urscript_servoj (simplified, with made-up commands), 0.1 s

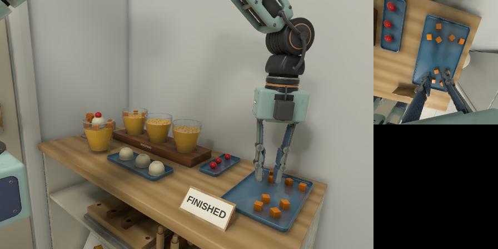R joints 25 42 -11 88 10 51 -70, 501 -297 76, 1 0 -100, 52 -86 0, 26. Torso joints 409. Base. Camera -2 -446 298, 77 59 -25, 62 -78 6
servoj([0.4282, 0.7295, -0.1971, 1.5375, 0.1743, 0.8869, -1.2272])
rq_move(207)
set_torso([0.409])
set_base([0.000, 0.000, 0.0000])

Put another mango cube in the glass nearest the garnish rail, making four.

servoj([0.4286, 0.7417, -0.1964, 1.5389, 0.1778, 0.8740, -1.2209])
set_base([0.000, 0.000, -0.0002])
